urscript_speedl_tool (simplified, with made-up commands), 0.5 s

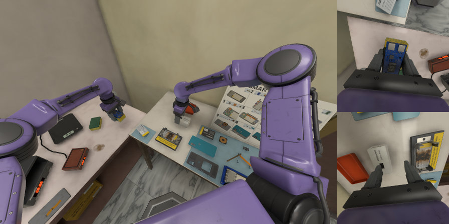R 71 535 434, 0 100 0, -50 0 -87, 61. L -310 521 438, 0 100 -1, -50 0 -87, 51. Base. Head -18 48. Camera 628, 0 74 67, 100 0 0

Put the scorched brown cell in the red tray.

right: speedl(in_tool([-0.016, 0.158, 0.013, 0.00, 0.00, 0.00]), a=5)
right: rq_move(89)
left: speedl(in_tool([-0.114, 0.029, -0.002, 0.00, 0.00, 0.00]), a=5)
left: rq_move(141)
set_base([0.000, 0.000, 0.000])
set_head([0.00, 0.00])
